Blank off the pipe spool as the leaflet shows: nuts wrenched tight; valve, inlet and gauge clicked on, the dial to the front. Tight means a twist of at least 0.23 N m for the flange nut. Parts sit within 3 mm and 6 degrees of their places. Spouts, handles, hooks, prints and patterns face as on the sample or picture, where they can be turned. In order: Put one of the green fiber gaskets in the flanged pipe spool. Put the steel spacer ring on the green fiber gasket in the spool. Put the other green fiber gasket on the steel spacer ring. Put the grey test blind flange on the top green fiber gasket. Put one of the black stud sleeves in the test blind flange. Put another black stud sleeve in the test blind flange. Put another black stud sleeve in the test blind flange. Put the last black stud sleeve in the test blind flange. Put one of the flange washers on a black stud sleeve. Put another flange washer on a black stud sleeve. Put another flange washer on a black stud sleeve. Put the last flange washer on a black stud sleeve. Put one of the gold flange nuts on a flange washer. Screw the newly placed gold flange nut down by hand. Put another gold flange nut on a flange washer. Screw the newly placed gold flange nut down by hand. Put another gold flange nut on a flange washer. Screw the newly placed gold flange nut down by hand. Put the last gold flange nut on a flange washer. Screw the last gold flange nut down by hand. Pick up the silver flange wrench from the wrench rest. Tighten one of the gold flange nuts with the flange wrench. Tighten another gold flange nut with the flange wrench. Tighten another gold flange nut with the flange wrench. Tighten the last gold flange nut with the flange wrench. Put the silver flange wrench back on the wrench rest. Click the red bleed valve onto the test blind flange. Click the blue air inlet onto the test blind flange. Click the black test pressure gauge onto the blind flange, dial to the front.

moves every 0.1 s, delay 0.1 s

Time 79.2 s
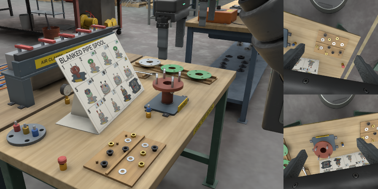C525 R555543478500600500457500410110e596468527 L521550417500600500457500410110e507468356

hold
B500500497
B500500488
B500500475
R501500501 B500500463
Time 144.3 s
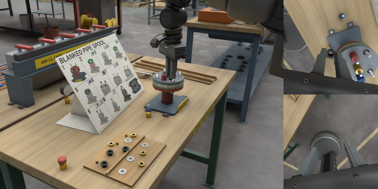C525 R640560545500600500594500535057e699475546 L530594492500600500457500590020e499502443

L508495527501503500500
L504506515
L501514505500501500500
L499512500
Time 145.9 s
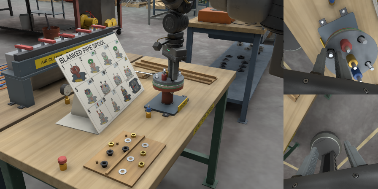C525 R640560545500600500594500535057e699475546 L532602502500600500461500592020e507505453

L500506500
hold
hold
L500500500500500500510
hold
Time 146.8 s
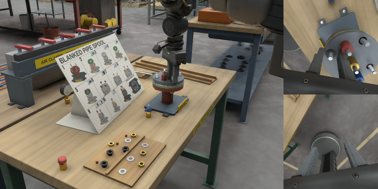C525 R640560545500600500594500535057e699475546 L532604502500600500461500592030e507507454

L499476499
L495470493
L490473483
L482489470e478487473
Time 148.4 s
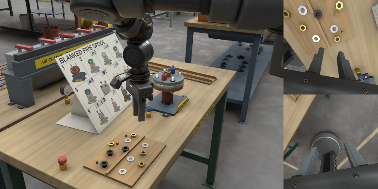C525 R640560545500600500594500535057e699475546 L498615443500600500459500591030e479513398

L474521457
L482520470
L490519485
L497513496
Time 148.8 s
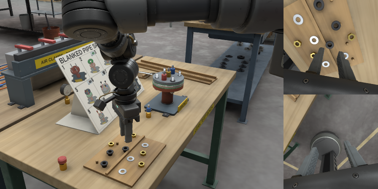C525 R640560544500600500594500535057e699475546 L489624428500600500459500591030e479518379

L500505500
hold
hold
hold
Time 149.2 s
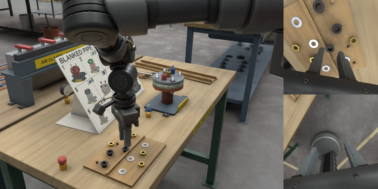C525 R640560545500600500594500535057e699475546 L489626427500600500459500591030e479520379

L500506499
L500512499
L500514499
L500512500
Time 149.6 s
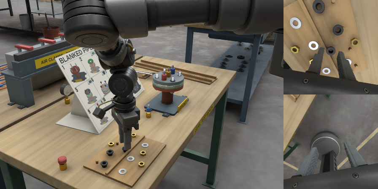C525 R640560545500600500594500535057e699475546 L489629427500600500459500591030e479522379

L500507500
hold
hold
L501500499500500500496
hold
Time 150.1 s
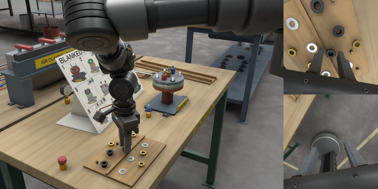C525 R640560545500600500594500535057e699475546 L489632427500600500459500591030e479523380

L500500500
L500500500500500500496
hold
L500500500500500500496
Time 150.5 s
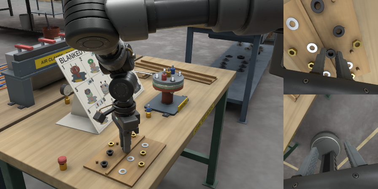C525 R640560545500600500594500535057e699475546 L489632427500600500459500591022e479523380

hold
L500500500500500500496
hold
L500500500500500500505
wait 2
L500488502
L501475506
L504468520
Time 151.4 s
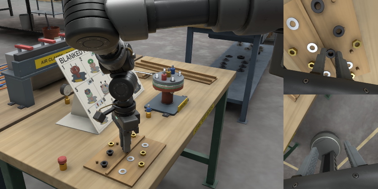C525 R640560545500600500594500535057e699475546 L489630427500600500459500591021e479523380

L507469535
L509474548
L509478555
L510482557
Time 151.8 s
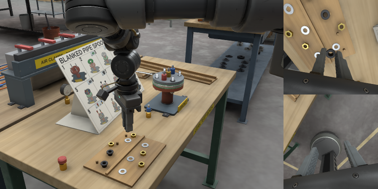C525 R640560544500600500594500535057e699475546 L491618440500600500459500591021e478517389

L510482556
L511481555e513488551
L511481555e516487550
L513481555
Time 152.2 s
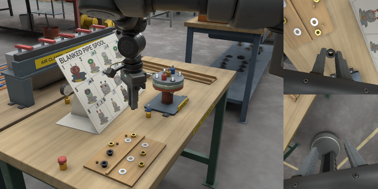C525 R640560545500600500594500535057e699475546 L495610463500600500459500591021e482513411

L516481555
L519482553
L522481551
L526481550
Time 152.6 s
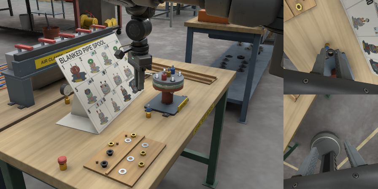C525 R640560545500600500594500535057e699475546 L500602486500600500459500591021e490509431

L528481548
L532481547e539484542
L533481546e544481541
L534481546e547486539
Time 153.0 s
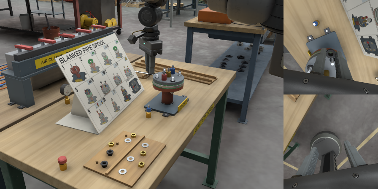C525 R640560545500600500594500535057e699475546 L511595506500600500459500591021e504505449

L532484542
L526494533
L516507520
L507517509
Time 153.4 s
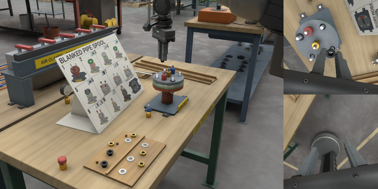C525 R640560545500600500594500535057e699475546 L524589524500600500459500591021e522502464

L501519503
L499514500
hold
hold
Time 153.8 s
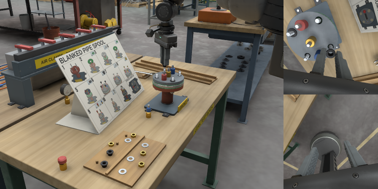C525 R640560545500600500594500535057e699475546 L526595526500600500459500591021e525507467

hold
L500502500
L500506499
L500509499
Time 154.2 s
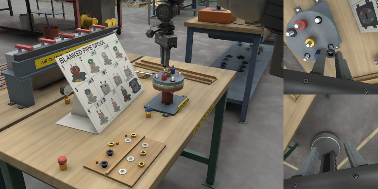C525 R640560545500600500594500535057e699475546 L526596526500600500459500591021e525507467

L500510500
L500512500
L500513500
L500513499
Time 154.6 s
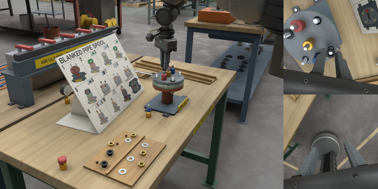C525 R640560545500600500594500535057e699475546 L526600526500600500459500591021e525510468

L500510499
L500506500
hold
hold
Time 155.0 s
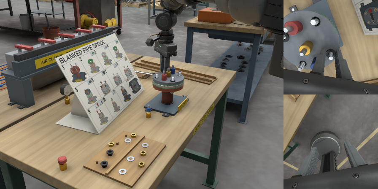C525 R640560545500600500594500535057e699475546 L526604526500600500459500591021e526513468

L500500500500500500510
L500500500500500500509
hold
hold
